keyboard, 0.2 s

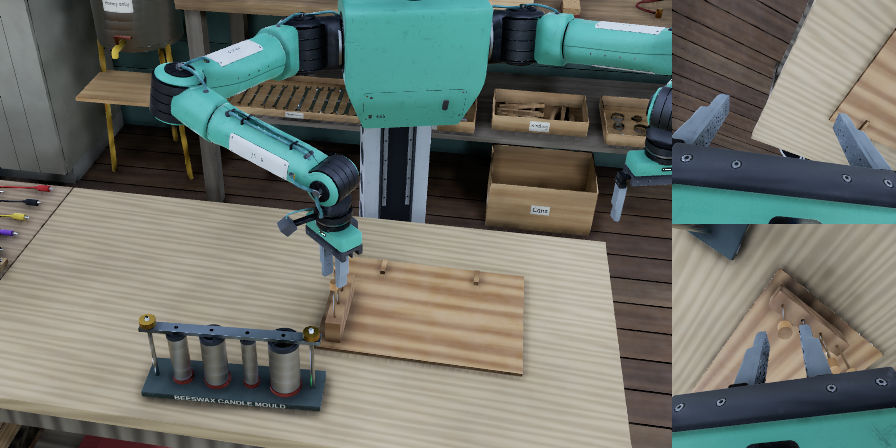R -10 980 1185, 0 100 0, -61 1 80, 32. L 567 875 1235, 0 100 0, -100 0 -8, 110. Camera 1923, 0 59 81, 100 1 0

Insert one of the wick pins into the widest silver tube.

R> f11
